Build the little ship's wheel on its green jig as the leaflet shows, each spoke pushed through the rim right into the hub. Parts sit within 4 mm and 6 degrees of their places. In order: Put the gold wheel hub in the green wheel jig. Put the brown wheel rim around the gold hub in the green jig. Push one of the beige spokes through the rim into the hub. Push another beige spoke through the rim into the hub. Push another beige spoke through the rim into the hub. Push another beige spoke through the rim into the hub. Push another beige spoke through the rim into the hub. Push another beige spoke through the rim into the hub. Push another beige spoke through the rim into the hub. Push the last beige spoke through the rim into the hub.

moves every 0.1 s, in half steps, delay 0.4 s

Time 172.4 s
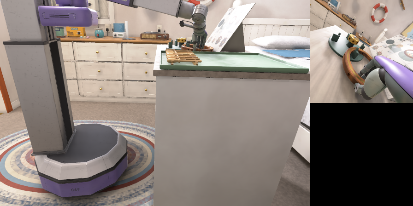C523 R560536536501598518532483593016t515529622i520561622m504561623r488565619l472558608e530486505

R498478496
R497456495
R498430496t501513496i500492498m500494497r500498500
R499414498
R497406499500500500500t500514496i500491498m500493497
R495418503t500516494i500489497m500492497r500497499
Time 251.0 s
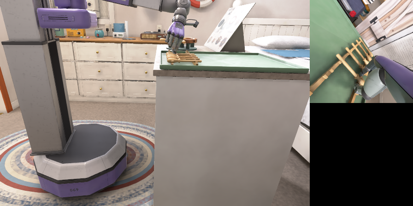C523 R522534477473596501497500400007t515529622i515567623m506536586r492532578l482532570e509480509

Rt500502499
Rt501506497i501496499m500499497r500499496l501500498
Rt500504498i500497500m500498496l501499496
R500488500t500507498i500495499m500498496r500499496
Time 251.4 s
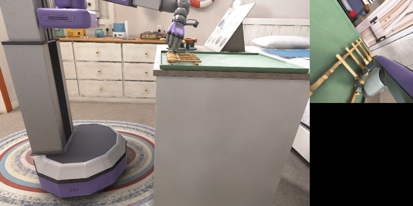C523 R523534477473596501497500400000t515535622i516563622m506536586r492532578l482532570e509480509

R500468500m500498496r500499496l501499496
R503442505498496501500t501506499i501494499m500498496r500499496l501499496
R509420513498488501500m500499496r500499496l501500496
R522424534499472503500t501507498i501492499m500499496r500499496l501500497
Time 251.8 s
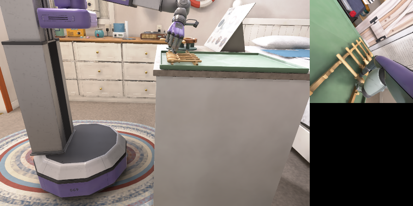C523 R523534477473596501497500400000t515536621i516563622m507534583r492531575l483531566e509479509

R541448558500450504500t501509497i501492498m500499496r500499496l501500497
R556474579499432507500t502511496i501491498m500499496r500499496l501500497
R565490593499420507500t502512495i502489497m500499496r500499496
R569496602496414506500t502513495i502487497r500500496l500500498
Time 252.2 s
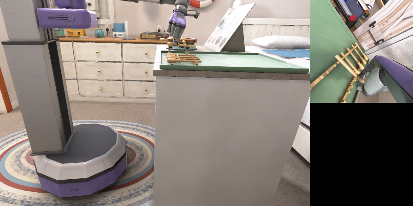C523 R525520480472596498506500400000t515536622i516562622m507533578r492529571l483531561e509468513

R570498603496412504500t502513495m500500497
R569498602496414504500r500500497
R568498603496412502500m500501498r500500497
R568498603496412502500
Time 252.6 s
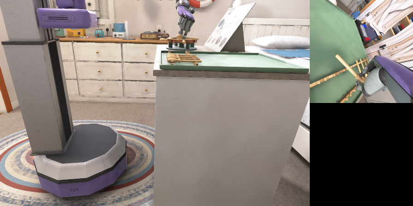C523 R537516498472594481556500417000t515537621i516562622m507531573r492528566l484531558e508466529

R567498601496412500500
R568498598495412498500
R565496597495412498500
R565496597495412498500
